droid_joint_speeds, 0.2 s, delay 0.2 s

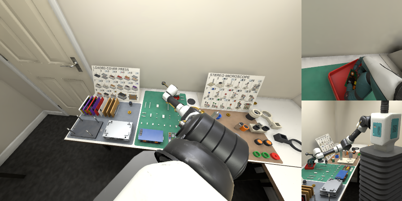R joints 8 42 56 5 -53 92, 366 -691 786, 21 0 -98, -4 -100 -1, 28, tips 16 17 107, 16 76 108, 6 45 63, -10 43 56, -22 41 51. Torso joints 405. Base. Head -47 49. Camera 49 -63 1504, 45 -48 -76, -73 -69 0

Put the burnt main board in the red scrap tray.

[-0.66, 0.49, 1.01, 0.41, -0.49, 0.44, 0.70, 0.000, 0.000, 0.000, 0.000, 0.000, 0.000, 0.000, -0.004, 0.016, 0.000, 0.003, 0.017, -0.005, -0.001, -0.001, 0.000, 0.000, 0.000, 0.00, 0.00, 0.00]
